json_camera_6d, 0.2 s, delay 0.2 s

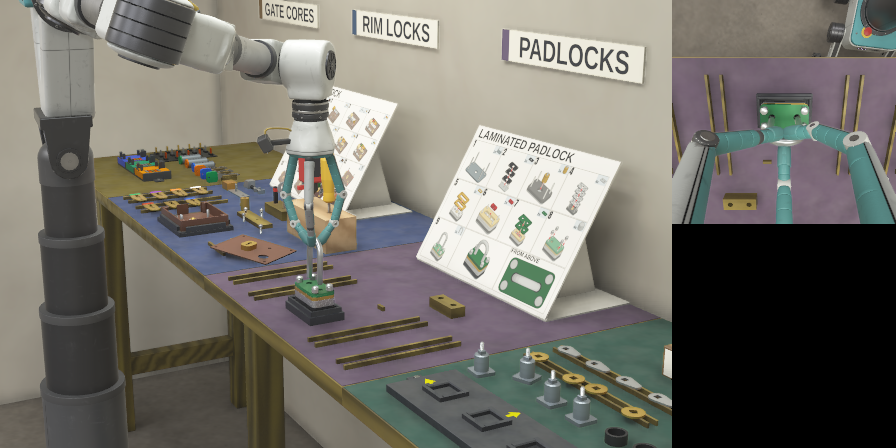R -40 26 1784, 1 96 26, 6 -26 96, 5, tips 0 -6 198, 5 2 198, -13 8 200. Base. Camera 628, -1 -96 -26
{"arm": {"position": [-0.040, 0.026, 1.784], "rotation": [-0.998, -0.010, 0.058, 0.059, -0.264, 0.963], "gripper": 0.005, "thumb": [0.000, -0.006, 0.198], "index": [0.005, 0.002, 0.198], "middle": [-0.013, 0.008, 0.200]}, "base": [0.000, 0.000, 0.000]}

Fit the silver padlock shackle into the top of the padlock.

{"arm": {"position": [-0.040, 0.028, 1.784], "rotation": [-0.998, -0.011, 0.056, 0.057, -0.265, 0.963], "gripper": 0.000, "thumb": [0.000, 0.002, 0.195], "index": [-0.006, -0.001, 0.194], "middle": [0.002, -0.003, 0.194]}, "base": [0.000, 0.000, 0.000]}
